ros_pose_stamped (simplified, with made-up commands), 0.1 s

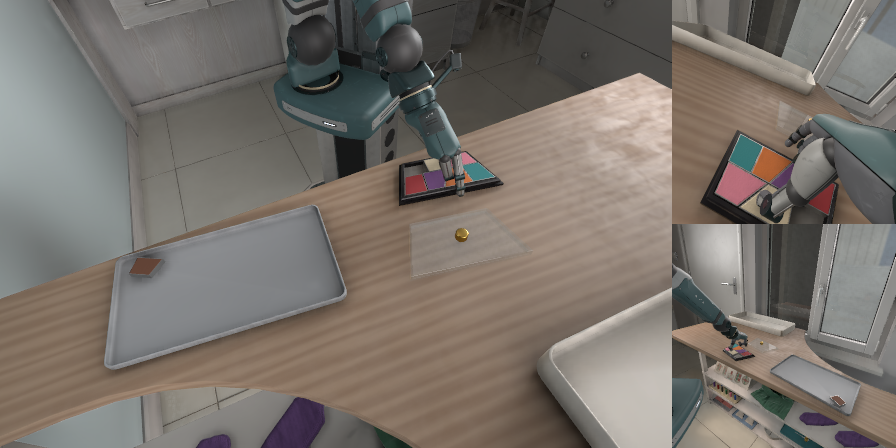R 222 447 30, -22 23 -95, 72 69 0, 51, tips 16 4 121, 14 96 125, 6 43 73. Base. Camera 735 601 530, -46 -42 -78, -58 81 -9
pose: {position: {x: 0.2217, y: 0.4475, z: 0.0295}, orientation: {x: -0.386, y: -0.909, z: -0.064, w: 0.146}}
gripper: {position: 0.0509}
thumb: {thumb_x: 0.0162, thumb_y: 0.0040, thumb_z: 0.1214}
index: {index_x: 0.0140, index_y: 0.0963, index_z: 0.1248}
middle: {middle_x: 0.0061, middle_y: 0.0434, middle_z: 0.0726}
base: {forward: 0.0000, left: 0.0000, turn_left: 0.000}

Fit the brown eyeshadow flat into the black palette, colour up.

pose: {position: {x: 0.2564, y: 0.4147, z: 0.0502}, orientation: {x: -0.440, y: -0.882, z: -0.073, w: 0.152}}
gripper: {position: 0.0741}
thumb: {thumb_x: 0.0155, thumb_y: -0.0143, thumb_z: 0.1225}
index: {index_x: 0.0150, index_y: 0.1053, index_z: 0.1239}
middle: {middle_x: 0.0061, middle_y: 0.0434, middle_z: 0.0741}
base: {forward: 0.0001, left: 0.0000, turn_left: 0.000}
